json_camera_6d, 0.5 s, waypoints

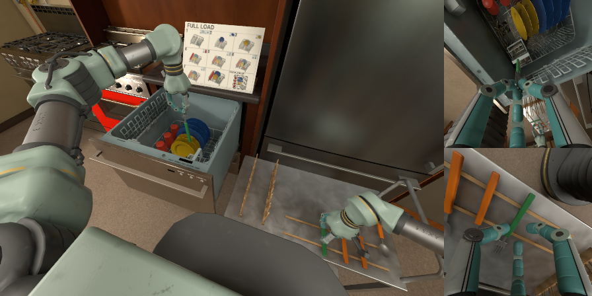R 404 325 640, 0 67 74, -94 -25 23, 34, tips 0 -25 146, 21 12 146, -21 12 146. L -158 -155 676, 1 67 74, 34 -70 63, 0, tips 0 9 147, 6 -4 146, -6 -4 146. Base. Head 20 48. Camera 920, 0 -67 -75
{"right": {"position": [0.404, 0.325, 0.640], "rotation": [-0.341, 0.699, -0.628, -0.940, -0.253, 0.229], "gripper": 0.034, "thumb": [0.000, -0.025, 0.146], "index": [0.021, 0.012, 0.146], "middle": [-0.021, 0.012, 0.146]}, "left": {"position": [-0.158, -0.155, 0.676], "rotation": [-0.942, -0.245, 0.229, 0.336, -0.699, 0.631], "gripper": 0.000, "thumb": [0.000, 0.009, 0.147], "index": [0.006, -0.004, 0.146], "middle": [-0.006, -0.004, 0.146]}, "base": [0.000, 0.000, 0.000], "head": [0.349, 0.836]}

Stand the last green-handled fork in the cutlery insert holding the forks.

{"right": {"position": [0.403, 0.326, 0.642], "rotation": [-0.341, 0.701, -0.627, -0.940, -0.252, 0.229], "gripper": 0.034, "thumb": [0.000, -0.025, 0.146], "index": [0.021, 0.013, 0.146], "middle": [-0.021, 0.012, 0.146]}, "left": {"position": [-0.171, -0.061, 0.789], "rotation": [-0.941, -0.250, 0.227, 0.338, -0.702, 0.627], "gripper": 0.000, "thumb": [-0.002, -0.003, 0.141], "index": [-0.004, 0.003, 0.139], "middle": [0.005, 0.004, 0.138]}, "base": [0.000, 0.000, 0.001], "head": [0.350, 0.836]}
